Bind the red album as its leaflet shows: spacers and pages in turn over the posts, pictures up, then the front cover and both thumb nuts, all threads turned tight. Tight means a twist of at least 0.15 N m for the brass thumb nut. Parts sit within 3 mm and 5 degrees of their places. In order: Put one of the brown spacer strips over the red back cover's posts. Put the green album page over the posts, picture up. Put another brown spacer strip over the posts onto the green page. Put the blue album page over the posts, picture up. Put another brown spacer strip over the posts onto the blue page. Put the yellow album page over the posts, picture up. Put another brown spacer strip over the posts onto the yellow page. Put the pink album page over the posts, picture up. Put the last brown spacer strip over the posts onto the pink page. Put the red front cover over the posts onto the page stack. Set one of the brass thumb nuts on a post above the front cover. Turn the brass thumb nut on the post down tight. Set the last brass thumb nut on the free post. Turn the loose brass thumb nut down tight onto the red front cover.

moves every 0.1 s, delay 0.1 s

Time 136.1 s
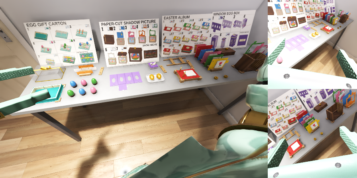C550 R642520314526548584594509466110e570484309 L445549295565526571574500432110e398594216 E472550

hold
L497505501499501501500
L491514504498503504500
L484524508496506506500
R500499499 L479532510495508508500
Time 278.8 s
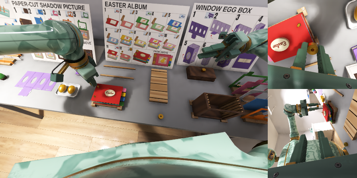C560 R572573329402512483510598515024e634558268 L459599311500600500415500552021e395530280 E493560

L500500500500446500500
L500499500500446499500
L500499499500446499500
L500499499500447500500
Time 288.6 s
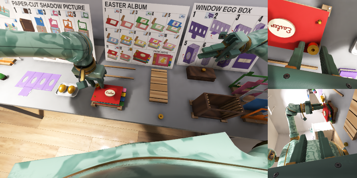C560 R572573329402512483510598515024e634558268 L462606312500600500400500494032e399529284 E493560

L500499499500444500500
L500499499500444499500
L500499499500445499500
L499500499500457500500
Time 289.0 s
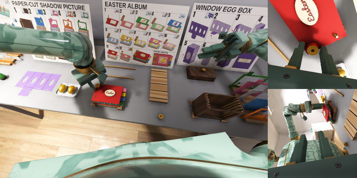C560 R572573329402512483510598515024e634558268 L462606312500600500437500423032e401523284 E493560

L500499499500478500500
hold
hold
L499500500500501500468
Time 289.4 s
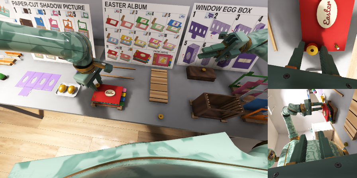C560 R572573329402512483510598515024e634558268 L462606312500600500462500407032e402521284 E493560

hold
hold
hold
L500500499500512500500
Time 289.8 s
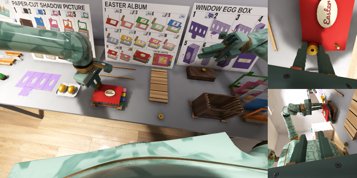C560 R572573329402512483510598515024e634558268 L462606312500600500462500408021e402522284 E493560

L501500500500532500500
L501500500500547500500
L500501500500552500500
L501501499500553500500
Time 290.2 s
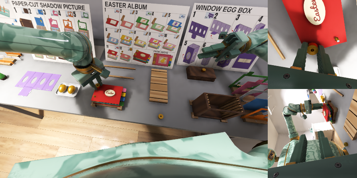C560 R572573329402513483510598515024e634558268 L462606312500600500422500437021e400526284 E493560

L501501499500553500500
L501501499500553500500
L501501500500553500500
L501501500500552500500
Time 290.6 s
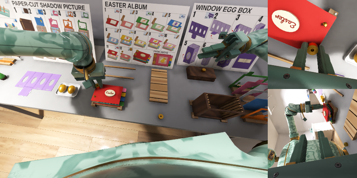C560 R572573329402513483510598515024e634558268 L462606312500600500401500511021e399531283 E493560

L501501499500552500500
L501501499500553500500
L501501499500553500500
L501501499500553500500
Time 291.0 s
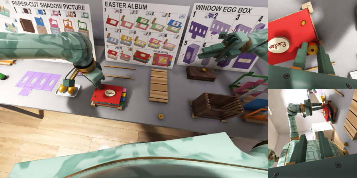C560 R572573329402513483510598515024e634558268 L462606312500600500437500577021e398536283 E493560

L501501499500553500500e497517498
L501501499500552500500
L501501499500553500500
L501501499500553500500
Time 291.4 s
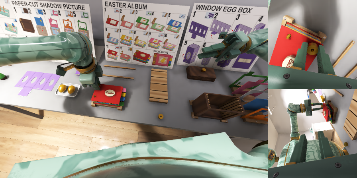C560 R572573329402513483510598515024e634558268 L462606312500600500509500600021e397542282 E493560

L501501499500553500500
L501501499500552500500
L501501499500552500500
L501501499500553500500
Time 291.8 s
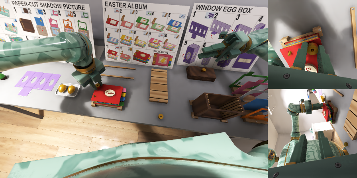C560 R572573329402513483510598515024e634558268 L462606311500600500576500565021e397546281 E493560

L501501499500553500500
L501501499500553500500
L501501499500553500500
L501501499500553500500
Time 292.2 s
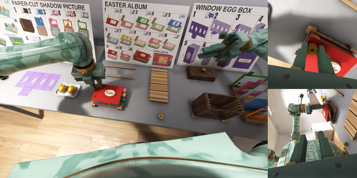C560 R572573329402513483510598515024e634558268 L462606311500600500600500492021e397551280 E493560

L501501499500553501500
L501501499500553501500
L501501500500553500500
L501501500500553500500
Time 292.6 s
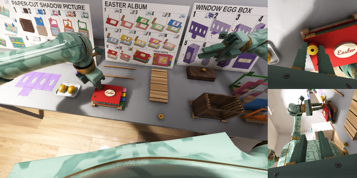C560 R572573329402513483510598515024e634558268 L462606311500600500565500424021e397556280 E493560

L501501500500553500500e503517497
L501501500500541500500
L501501500500520500500
hold
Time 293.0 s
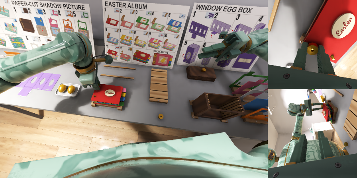C560 R572572329402513483510598515024e634558268 L462606311500600500506500400021e398560279 E493560

hold
L501501500500500500511
hold
hold
